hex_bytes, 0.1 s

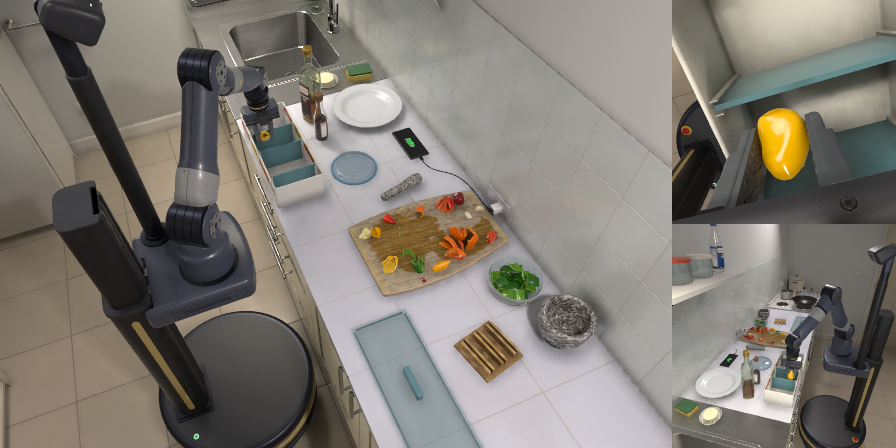R -277 1132 1325, 1 100 0, 92 -1 38, 34. Base. Camera 1226, -3 77 64, 100 4 0

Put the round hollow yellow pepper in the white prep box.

8137FB8C1800800800B78800800800
